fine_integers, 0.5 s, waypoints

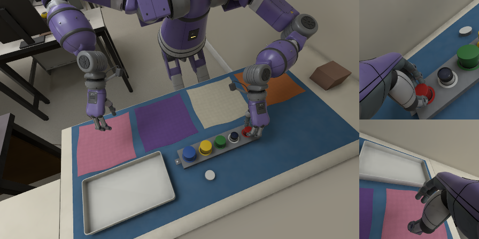R 328 -486 139, 0 1 -100, 84 -54 0, 50, tips 15 14 125, 24 79 126, 6 79 126, -10 40 66. L 547 18 51, 0 -5 -100, -99 17 -1, 24, tips 15 -26 124, 24 -65 125, 5 -66 125, -10 -43 56. Base. Camera 773 -317 674, -52 13 -84, 37 93 -9
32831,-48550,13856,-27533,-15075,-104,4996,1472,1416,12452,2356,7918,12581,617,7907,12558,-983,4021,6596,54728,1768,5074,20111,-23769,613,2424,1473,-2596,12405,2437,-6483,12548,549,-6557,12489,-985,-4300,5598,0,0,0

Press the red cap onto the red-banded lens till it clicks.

32870,-48541,13839,-27531,-15074,-102,5025,1478,1423,12453,2354,7923,12579,614,7910,12554,-990,4064,6572,54744,1719,4201,20117,-23769,607,928,1967,-6497,10604,2036,-4281,11647,563,-4656,11589,-984,-4309,5601,-24,20,0
